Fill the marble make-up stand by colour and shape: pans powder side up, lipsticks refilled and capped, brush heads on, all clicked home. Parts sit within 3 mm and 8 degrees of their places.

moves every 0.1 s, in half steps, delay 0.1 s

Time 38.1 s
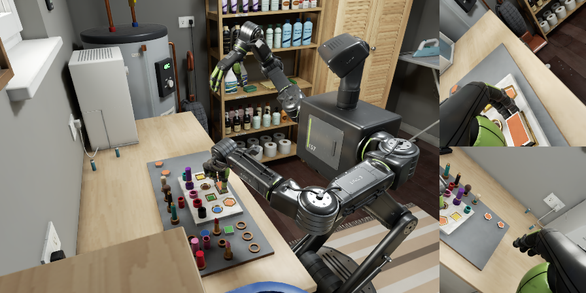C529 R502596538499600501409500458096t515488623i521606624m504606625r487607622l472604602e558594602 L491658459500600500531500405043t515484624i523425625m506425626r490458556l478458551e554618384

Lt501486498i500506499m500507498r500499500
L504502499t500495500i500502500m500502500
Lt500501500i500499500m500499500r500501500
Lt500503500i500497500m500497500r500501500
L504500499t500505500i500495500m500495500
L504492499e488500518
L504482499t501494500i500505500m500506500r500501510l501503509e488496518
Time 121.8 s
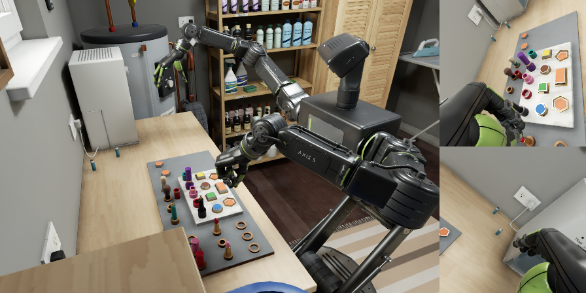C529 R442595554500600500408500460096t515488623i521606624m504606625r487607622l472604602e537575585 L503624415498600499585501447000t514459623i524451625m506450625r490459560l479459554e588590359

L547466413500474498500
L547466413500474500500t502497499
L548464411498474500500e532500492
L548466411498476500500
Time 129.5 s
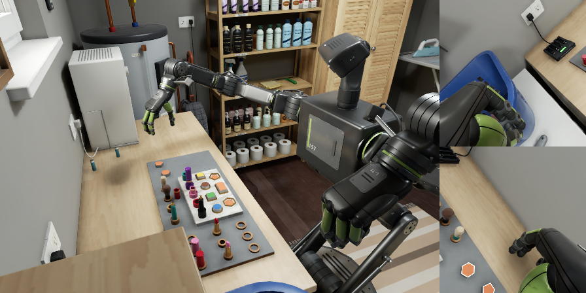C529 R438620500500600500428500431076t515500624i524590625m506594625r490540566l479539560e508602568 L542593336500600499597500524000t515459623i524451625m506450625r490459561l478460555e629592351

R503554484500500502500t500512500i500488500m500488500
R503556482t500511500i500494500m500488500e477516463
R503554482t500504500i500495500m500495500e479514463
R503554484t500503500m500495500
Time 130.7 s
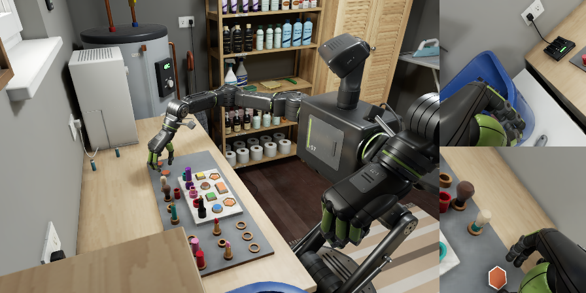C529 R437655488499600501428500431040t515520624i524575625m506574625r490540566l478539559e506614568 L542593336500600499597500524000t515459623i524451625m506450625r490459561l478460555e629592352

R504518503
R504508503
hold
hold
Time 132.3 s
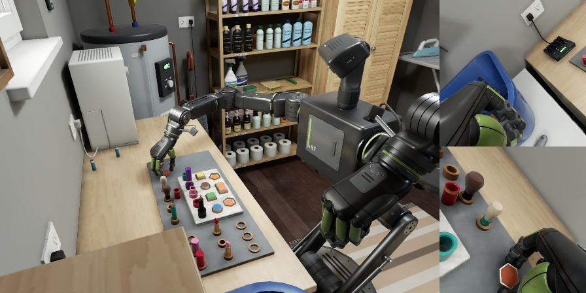C529 R439660488499600500429499430032t515523624i524570625m506570625r490540566l478539559e507617569 L542593336500600499597500524000t515459623i524451625m506450625r490459561l478460555e629592352

Rt500499500i500499500m500499500
R504502503t500506499i500498499m500498499r500500499
Rt501513497i499495499m500495498r500500497l501500498
Rt502518495i499492498m499493497
R504496503r500500497l501501497
R504476503500498500500t501517496i499491498m499491498r500500497
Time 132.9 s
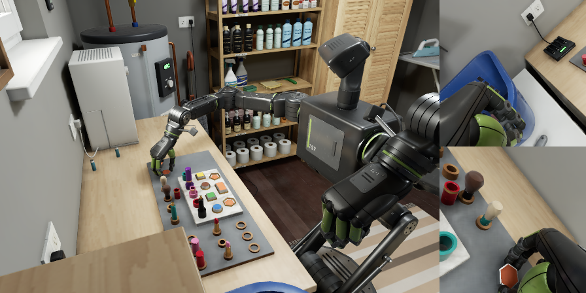C529 R439660488499600500429499430027t515526624i524568625m506568625r490540564l479539558e507617569 L542593336500600499597500524000t515459623i524451625m506450625r490459561l478460555e629592352

R502450500498494500500l500500498e475484459
R504422499498490500500m500491497r500500497l500500498
R509402496500486500500l500500498
R528404483500482500500
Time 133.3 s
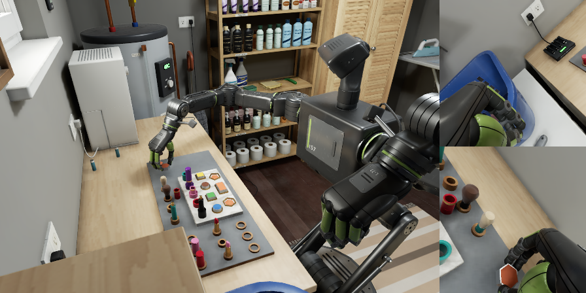C529 R438650488500600499432499427027t515526624i524568625m506568626r490540561l479540555e506613568 L542593336500600499597500524000t515459623i524451625m506450625r490459561l478460555e628592352

R547420466500480500500m500492497r500501497l500501498
R567450450500482500500
R581476440500484500500e477490453
R586490435498484500500r500501499l500501498e475492448
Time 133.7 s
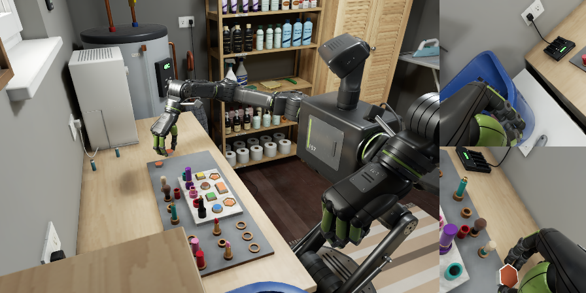C529 R448633481499600500442499418027t515525624i524567625m506567625r490541558l478541553e505607565 L542593336500600499597500524000t515459623i524451625m506450625r490459561l478460555e628592352

R586496435498484500500e474496444
R588500436500484500500e473500440
R586496435500484500500r500501499e473498438
R586498435498486498500e473500432
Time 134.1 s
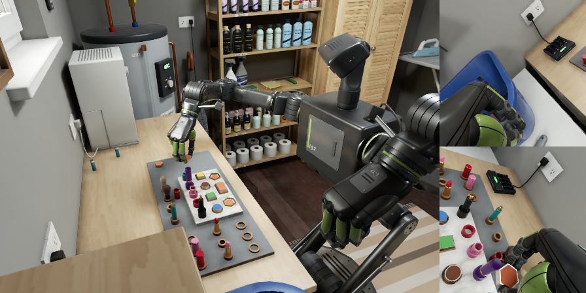C529 R466632467499600500453499412027t515525624i524567625m506567625r490541557l478542551e503605561 L542593336500600499597500524000t515459623i524451625m506450625r490459561l478460555e629592352

R586498435498486498500e474500432
R588498436500484500500e476498426
R587504437500484500500e478500424
R581522440498482500500e480512425
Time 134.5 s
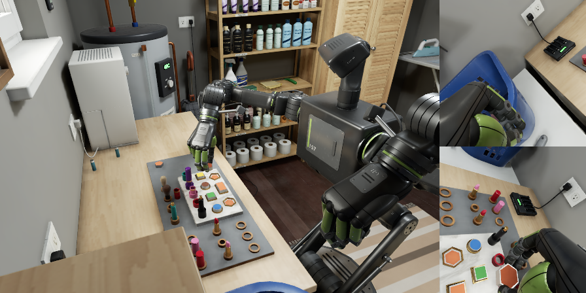C529 R485632452499600500463500407027t515525624i524567625m506567625r490542556l478542551e499603551 L542593336500600499597500524000t515459623i524451625m506450625r490459561l478460555e629592351

R571546449498480500500e482528433
R546574470500482498500e486546457
R520590492500486498500e491558474
R506580501498490500500e494556487
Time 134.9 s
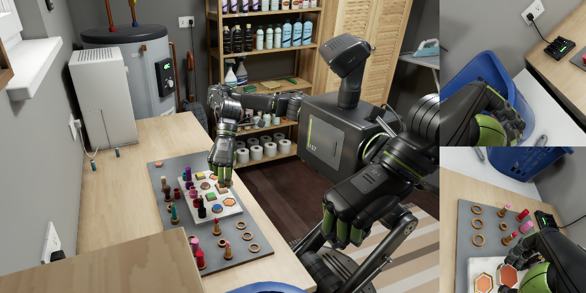C529 R499641441499600500477500403027t515525624i524567625m506567625r490542556l478542551e497606541 L542593335500600499597500524000t515459623i524451625m506450625r490459561l478460555e629592351

R503556505498494500500e496540487
R505528505
hold
hold
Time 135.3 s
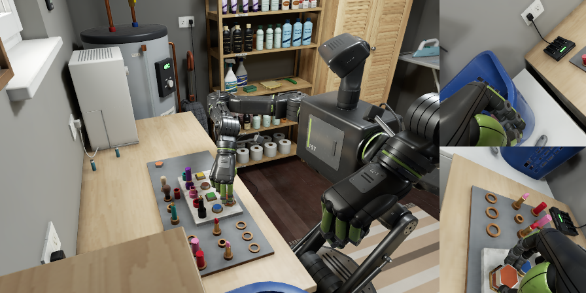C529 R499654441500600499482499402027t515525624i524567625m506567625r490542556l478542551e496612542 L542593336500600499597500524000t515459623i524451625m506450625r490459561l478460555e629592351

hold
R504504503500496500500
R506510503502494502500
R505512505
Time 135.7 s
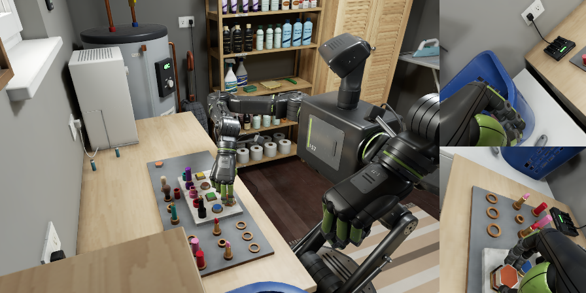C529 R499654441500600499483499401027t515525624i524567625m506567625r490542556l478542551e496613542 L542593336500600499597500524000t515459623i524451625m506450625r490459561l478460555e629592351

R506512503
hold
R504502503
hold
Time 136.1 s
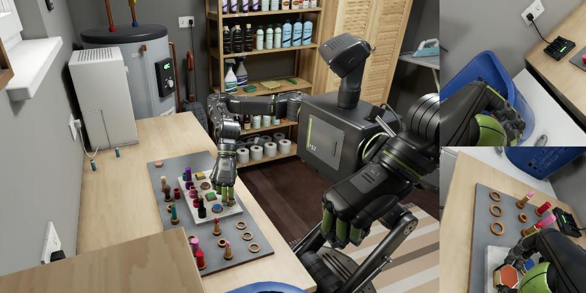C529 R499656441499600500484500401027t515525624i524567625m506567625r490542556l478542551e496614542 L542593336500600499597500524000t515459623i524451625m506450625r490459561l478460555e629592351

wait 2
R504500503t501513497i499494498m500494498r500501500
Rt500504499i500498499m500498499
Rt500499500i500501500m500501500r500499500
R504500503t500497500i500503500m500503500r500499500
Rt500496500i500504500m500504500
hold
Ri500503500r500500502l500499501
Rm500501500r500499504l500498504
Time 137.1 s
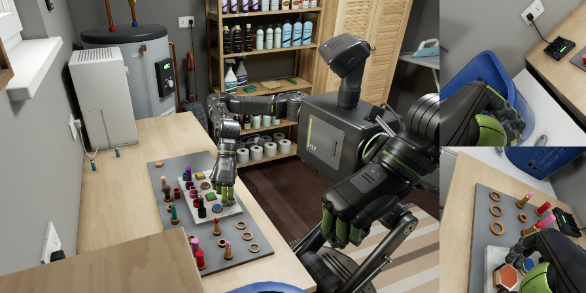C529 R499656441499600500484500401036t515521624i524572625m507572625r490542556l478542551e496613542 L542593336500600499597500524000t515459623i524451625m506450625r490459561l478460555e629592351

Rr500499503l501498506
Rr500499506l500500504
R504500503l500500502
R504492503r500500504l500500502
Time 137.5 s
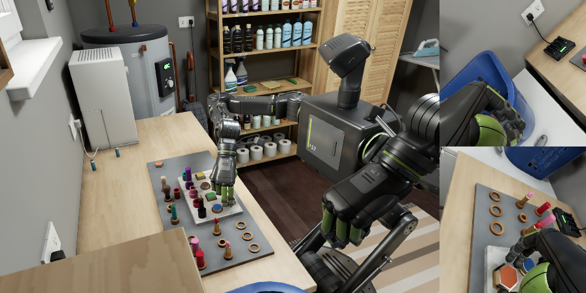C529 R499656441499600500484500401037t515520624i524573625m507572625r491540562l478540556e496613542 L542593336500600499597500524000t515459623i524451625m506450625r490459561l478460555e629592351

R504486503t500505500i500495500m500495500r500500503l501499504
R497484504
R493486503t500505500i500495500m500495500
R495492503t500504500i500495500m500495500
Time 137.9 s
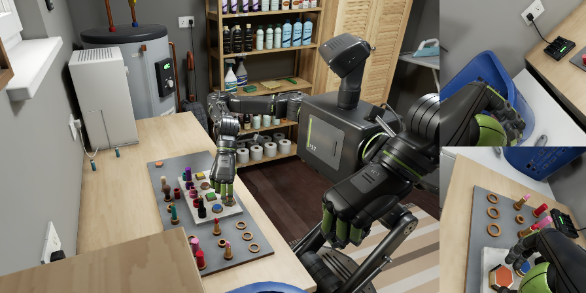C529 R498653441499600500484500401029t515524624i524569625m507568625r491540565l479539560e496612542 L542593336500600499597500524000t515459623i524451625m506450625r490459561l478460555e629592351

Rt500504500i500495500m500495500
Rt500504500i500495500m500495500
Rt500504500i500495500m500495500
Rt500504500i500495500m500495500
